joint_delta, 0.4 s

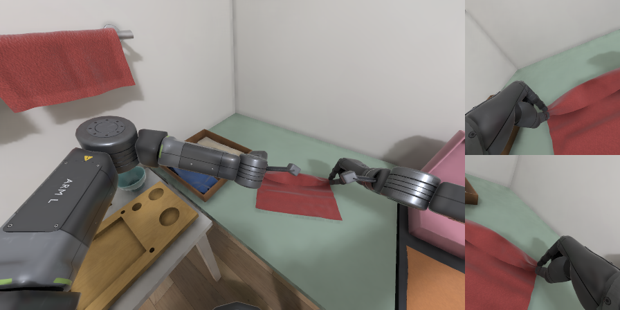R joints 108 62 -110 113 40 -42 76, 579 -241 827, 24 16 -96, 97 4 25, 0, tips 15 38 125, 16 52 126, 7 45 63, -10 43 56, -22 42 51. L joints 106 21 -107 106 37 -71 106, 574 -1 827, 24 -13 -96, -97 -5 -24, 0, tips 15 -39 125, 16 -53 126, 7 -45 63, -10 -43 56, -22 -42 51. Torso joints 175. Base. Head 12 32. Camera 171 16 1262, 73 17 -66, 20 -98 -4

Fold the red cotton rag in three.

R480517504526464495522500t502524490i504477490m500500500r499500500l501500501 L488501495526477479522501t503476490i505524489m500500500r500500500l500500500 B500500500
